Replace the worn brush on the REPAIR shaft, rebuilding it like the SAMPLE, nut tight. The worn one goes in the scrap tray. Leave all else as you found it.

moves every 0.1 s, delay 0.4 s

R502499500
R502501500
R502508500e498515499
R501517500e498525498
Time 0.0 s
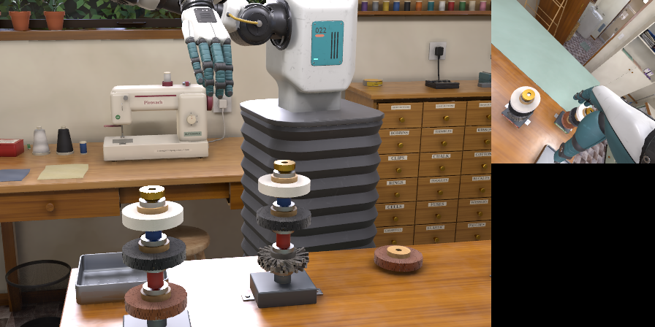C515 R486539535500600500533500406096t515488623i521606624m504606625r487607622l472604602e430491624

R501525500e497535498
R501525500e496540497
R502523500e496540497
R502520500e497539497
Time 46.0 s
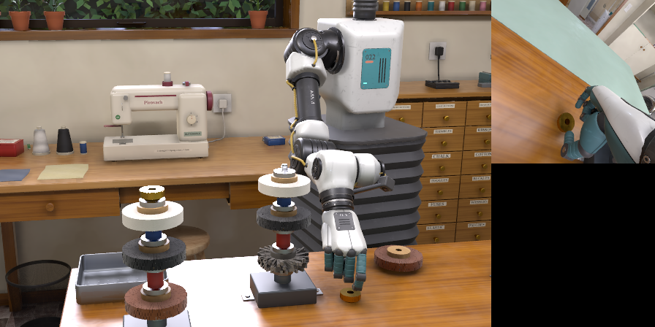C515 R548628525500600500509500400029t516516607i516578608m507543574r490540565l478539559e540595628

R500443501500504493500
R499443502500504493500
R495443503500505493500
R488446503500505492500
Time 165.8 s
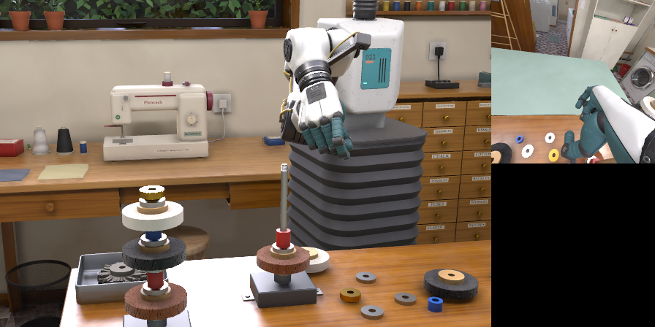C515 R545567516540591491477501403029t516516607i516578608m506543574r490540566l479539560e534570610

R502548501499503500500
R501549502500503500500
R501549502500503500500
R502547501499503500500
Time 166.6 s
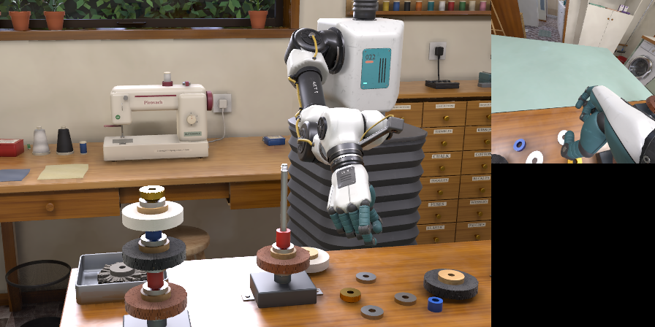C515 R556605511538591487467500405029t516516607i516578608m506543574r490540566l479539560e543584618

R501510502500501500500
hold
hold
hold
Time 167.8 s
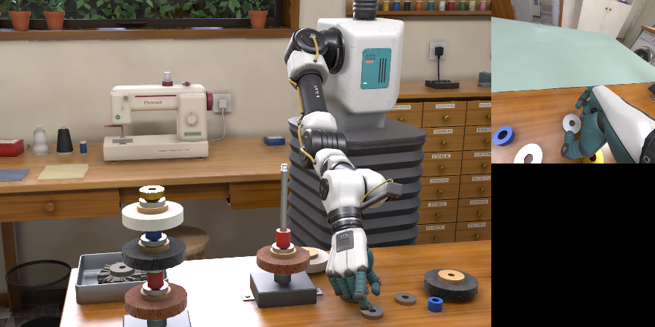C515 R556634511538591486463501407029t516516607i516578608m506543574r490540566l479539560e545588622

hold
R501498501t501504500i501495500
Rt501505500i500499500
Rt501506499i501495499m500500499r500500499l500501498
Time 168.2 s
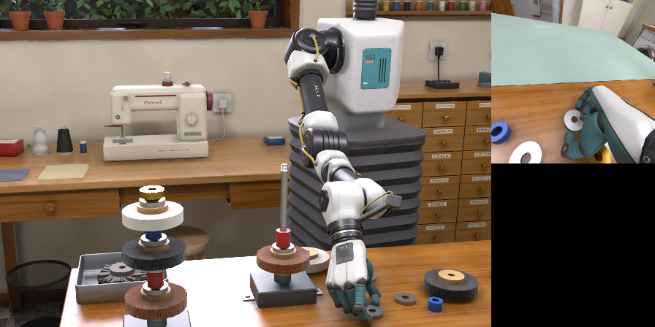C515 R556638511538591485463500407029t516516607i516578608m506543574r490540566l479539560e546588621

Ri500495500m500501500r500499500l500501500
Rt500502500r500500501
Rt500498500i500499500m500500501r500500501
Rt500504499i501495498m500500498r500501498l501500498
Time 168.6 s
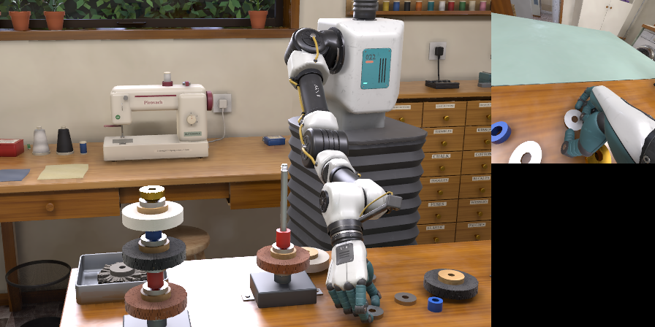C515 R556639511538591485463500407024t516520607i516575608m506543574r490540566l479539560e546588621

Rt501509497i502491496m500500497r500500497
Rt501511497i502490496m500500497r500500497l501500497
Rt501511497i502488496m500500497r500500497l501500497
Rt501513496m500500497r500500497
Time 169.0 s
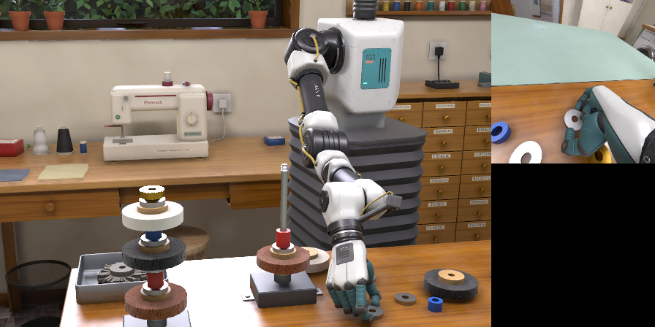C515 R556638511538591485463500407022t517521607i517572608m506544574r490540566l478540560e546588621

Rm500500497r500500497l500500498
Ri502487495m500500497r500500497l500500498
R500496502
R500486501m500500497r500501497l500501498
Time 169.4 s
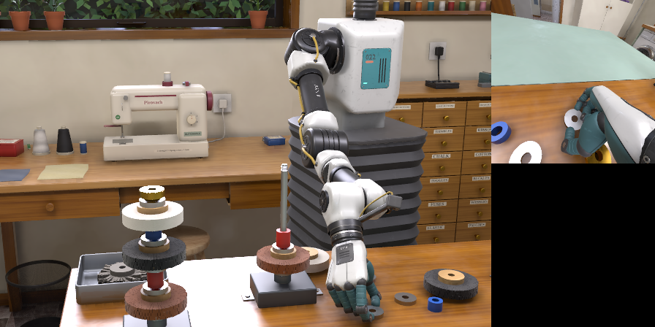C515 R556638511538591485463500407020t517522607i517571607m506544570r490540562l479540556e546588621

R501473501
R501461501m500500497l500501498
R500454502500499500500
R500447502500498500500m500501498r500501499l500501499
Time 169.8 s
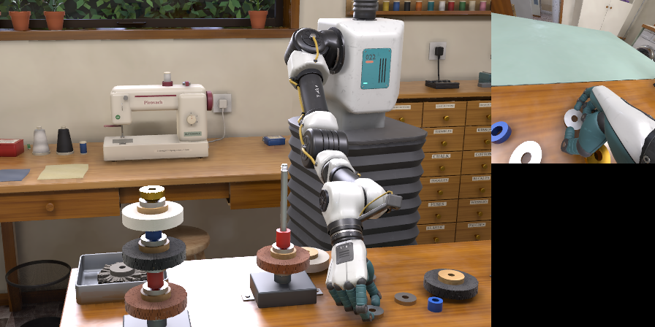C515 R556638511538591485463500407020t517522607i517571608m506544567r490540559l479540554e546588622

R500444501500497500500
R500443501500496500500
R500443501500496500500r499501499
R501443501500497500500
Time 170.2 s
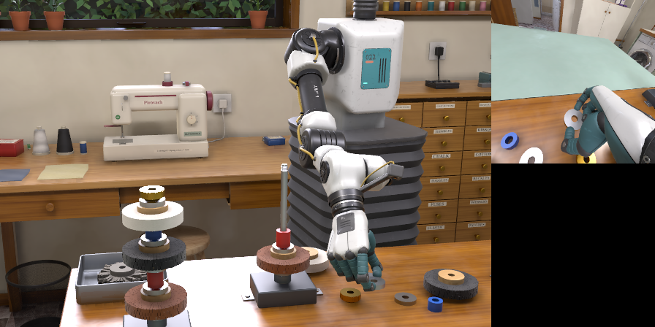C515 R556621511538591485464500407020t517522607i517571608m506544563r490541557l478541552e544588622

R500442502500497500500
R497443503500496500500
R492445505500496500500
R481452511500496500500
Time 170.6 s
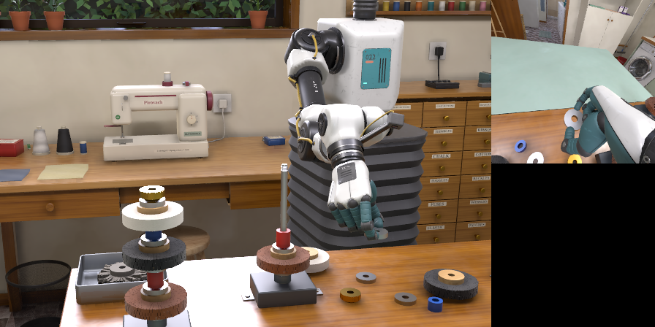C515 R556598511539591487468500405020t517522607i517571608m506545562r490542556l478542551e543583617

R469461517500495500500
R459475521500496500500
R454488523500496500500
R451496525500496500500
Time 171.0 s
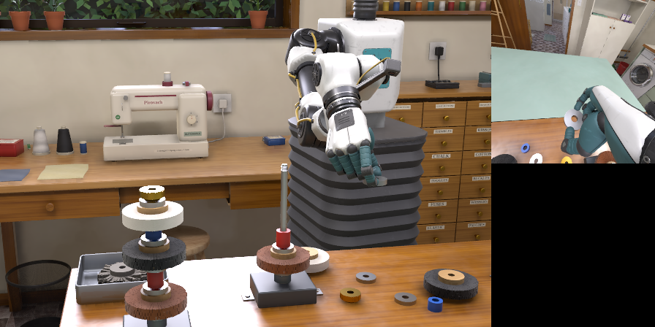C515 R554575512539591489473500404020t517522607i517571608m506545562r490542556l478542551e542573612

R452498525500497500500
R459502522501497500500
R468505518
R481509511
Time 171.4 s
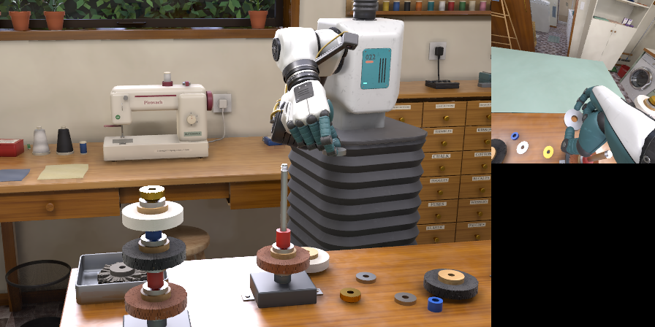C515 R535566521539591491479499402020t517522607i517571608m506545562r490542556l478542551e527572612

R492512505500499499500
R499509502
hold
hold
